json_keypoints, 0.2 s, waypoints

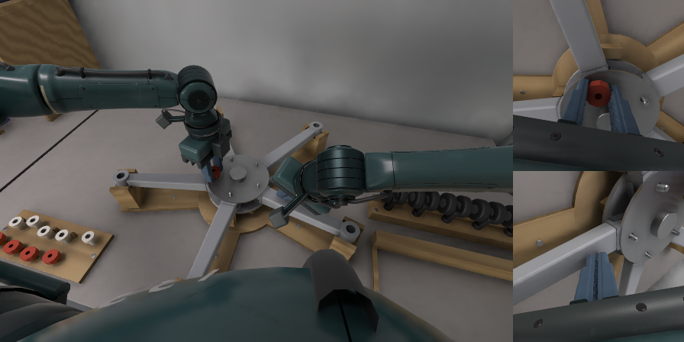R 412 41 102, 37 37 -85, 17 88 45, 2. L 430 210 105, 0 0 -100, 97 -23 0, 27. Base. Head 15 49. Camera 102 20 527, 63 17 -75, 26 -97 0
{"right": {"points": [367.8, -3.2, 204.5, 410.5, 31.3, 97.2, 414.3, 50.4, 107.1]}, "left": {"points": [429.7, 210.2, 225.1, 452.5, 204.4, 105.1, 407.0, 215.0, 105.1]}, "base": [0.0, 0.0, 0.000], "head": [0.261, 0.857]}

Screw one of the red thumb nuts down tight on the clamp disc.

{"right": {"points": [369.7, -2.6, 189.9, 410.4, 28.3, 80.5, 415.3, 51.6, 92.2]}, "left": {"points": [430.1, 210.6, 224.1, 444.0, 196.1, 104.4, 417.8, 222.1, 103.8]}, "base": [0.0, 0.1, 0.000]}
